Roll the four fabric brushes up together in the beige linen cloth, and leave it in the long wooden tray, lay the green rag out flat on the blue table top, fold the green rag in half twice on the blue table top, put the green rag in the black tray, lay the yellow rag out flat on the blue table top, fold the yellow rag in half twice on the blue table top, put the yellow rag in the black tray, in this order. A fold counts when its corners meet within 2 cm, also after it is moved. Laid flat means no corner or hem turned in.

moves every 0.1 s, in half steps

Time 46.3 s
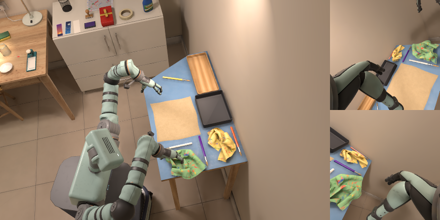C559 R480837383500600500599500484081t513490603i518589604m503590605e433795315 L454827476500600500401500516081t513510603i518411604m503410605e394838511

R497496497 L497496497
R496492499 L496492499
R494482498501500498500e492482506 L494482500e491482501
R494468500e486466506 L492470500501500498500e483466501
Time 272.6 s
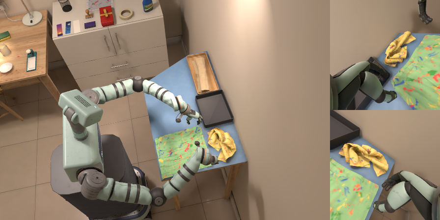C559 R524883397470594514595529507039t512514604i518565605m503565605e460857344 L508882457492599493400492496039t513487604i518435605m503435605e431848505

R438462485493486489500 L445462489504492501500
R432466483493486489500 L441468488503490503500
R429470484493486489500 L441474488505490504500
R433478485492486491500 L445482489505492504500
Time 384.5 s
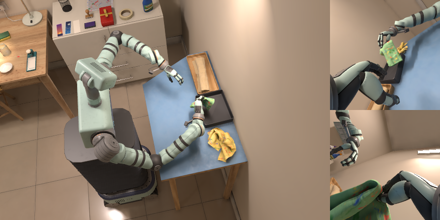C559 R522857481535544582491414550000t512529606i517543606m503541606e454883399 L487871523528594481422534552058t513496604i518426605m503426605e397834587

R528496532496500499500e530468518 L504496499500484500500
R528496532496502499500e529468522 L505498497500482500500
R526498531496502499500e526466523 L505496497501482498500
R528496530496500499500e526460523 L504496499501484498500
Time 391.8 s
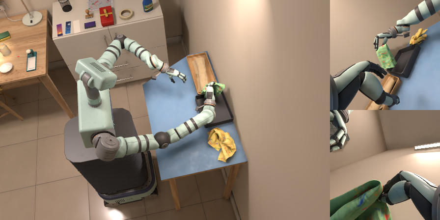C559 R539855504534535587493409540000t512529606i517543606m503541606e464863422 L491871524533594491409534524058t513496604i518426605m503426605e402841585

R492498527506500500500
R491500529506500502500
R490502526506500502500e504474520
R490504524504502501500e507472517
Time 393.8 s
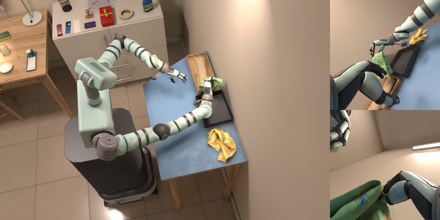C559 R537856514534530589494406534000t512529606i517543606m503541606e464856430 L491871524533594491409534524058t513496604i518426605m503426605e402840585

R495496496500500500500
hold
hold
hold
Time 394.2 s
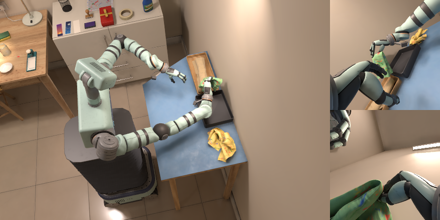C559 R537857515534530589494406534000t512529606i517543606m503541606e464855430 L491871524533594491409534524058t513496604i518426605m503426605e402840585

R494500498501502498500
R493508502501504498500
R492512504501506498500
R493516502501506498500
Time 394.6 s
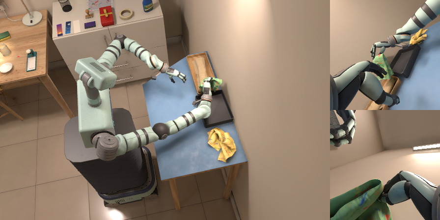C559 R537859516537529588494406534000t512529606i517543606m503541606e463856431 L491871524533594491409534524058t513496604i518426605m503426605e402840585

R495516496e501504498
R494514492498502499500e502506492
R499514483494502498500
R498508479494500498500
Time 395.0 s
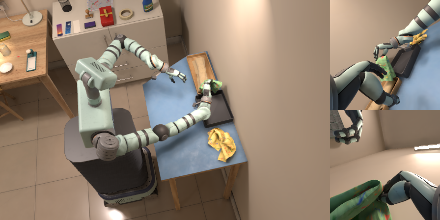C559 R537864514539531587493407536000t512529606i517543606m503541606e463858430 L491871524533594491409534524058t513496604i518426605m503426605e402840585

R497508476494500500500
R498504474492498500500
R500504475492498500500
R500502473494498500500
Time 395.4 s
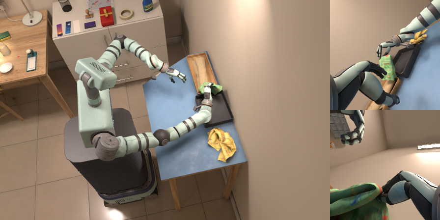C559 R538866509539536585493409541000t512529606i517543606m503541606e463862425 L491871524533594491409534524058t513496604i518426605m503426605e402841585

R500500473494496500500
R500502473494496500500
R500502473494498500500
R500504473492498498500
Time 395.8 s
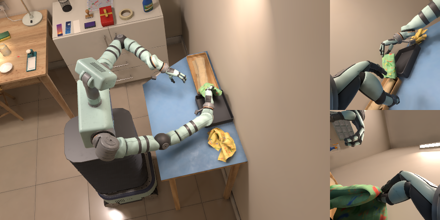C559 R539868504537540584492412546000t512529606i517543606m503541606e464864420 L491871524533594491409534524058t513496604i518426605m503426605e402841585

R501504475492498498500
R501506477492500500500
R499506477490500499500
R500504475490498499500
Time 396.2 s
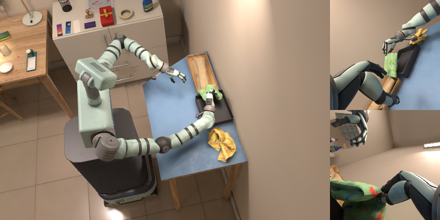C559 R540870499537546581490415552000t512529606i517543606m503541606e465865415 L491871524533594491409534524058t513496604i518426605m503426605e402841585

R501504477490498499500
R501506477492500500500
R500506479492500500500
R500506481492500498500
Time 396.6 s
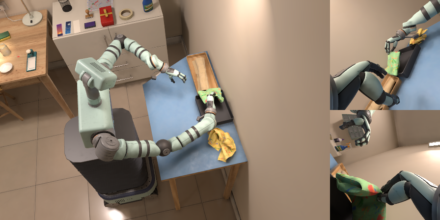C559 R540872495537551578490419558000t512529606i517543606m503541606e466865411 L491871524533594491409534524058t513496604i518426605m503426605e402840585

R498504485492500498500
R500502487
hold
hold
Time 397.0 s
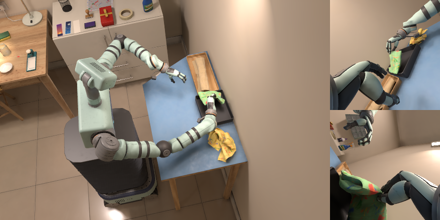C559 R541873493537553576489421560000t512529606i517543606m503541606e466865410 L491871524533594491409534524058t513496604i518426605m503426605e402840585

hold
hold
hold
hold
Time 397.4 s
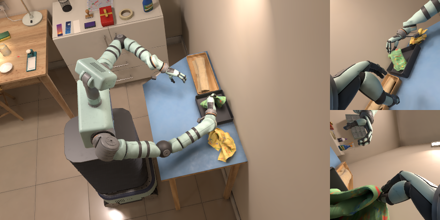C559 R541873493537553576489421560000t512529606i517543606m503541606e466865410 L491871524533594491409534524058t513496604i518426605m503426605e402840585

R498496499
hold
R497496497498500499500
hold
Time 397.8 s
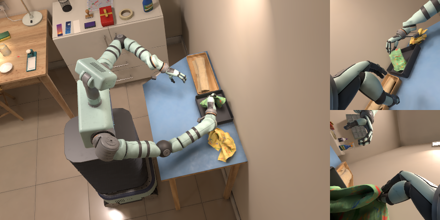C559 R541873493537553576489421561000t512529606i517543606m503541606e466865410 L491871524533594491409534524058t513496604i518426605m503426605e402840585

hold
hold
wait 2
R497502495
R498506493496500499500
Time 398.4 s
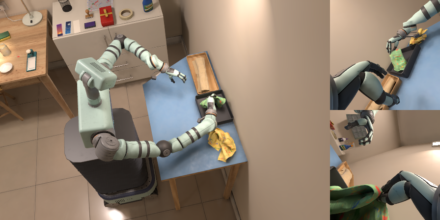C559 R541874493537554576489422561000t512529606i517543606m503541606e466865410 L491871524533594491409534524058t513496604i518426605m503426605e402840585

R498508493494500498500
R499510491492500500500
R497514489490500499500
R497512489488500498500
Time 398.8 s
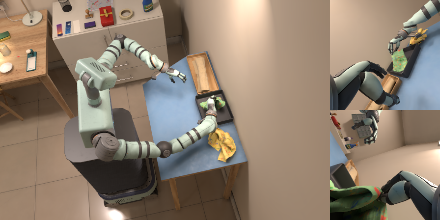C559 R541877492538558572488425566000t512529606i517543606m503541606e467865409 L491871524533594491409534524058t513496604i518426605m503426605e402840585

R499512489488500498500
R499510489489500496500
R497510491489500496500
R497510491486500498500
